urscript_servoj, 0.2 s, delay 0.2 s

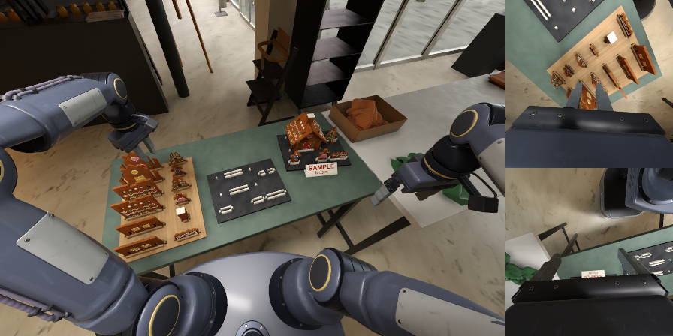R joints 23 -23 -5 113 -20 81 -26, 215 -393 1119, 0 0 -100, 0 100 0, 110. L joints -14 20 -18 88 -14 73 62, 470 272 1078, 0 -1 -100, -87 50 0, 26. Torso joints 533. Base. Camera 44 -9 1537, 59 -7 -81, -12 -99 0
servoj([0.4040, -0.4046, -0.0822, 1.9805, -0.3453, 1.4070, -0.4523]) # right
rq_move(0) # right
servoj([-0.2493, 0.3464, -0.3088, 1.5291, -0.2505, 1.2786, 1.0772]) # left
rq_move(195) # left
set_torso([0.533])
set_base([0.000, 0.000, 0.0000])

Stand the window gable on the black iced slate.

servoj([-0.1176, 0.4571, -0.3877, 1.3723, -0.1788, 1.2634, 1.1668]) # left
set_base([0.000, 0.000, 0.0002])
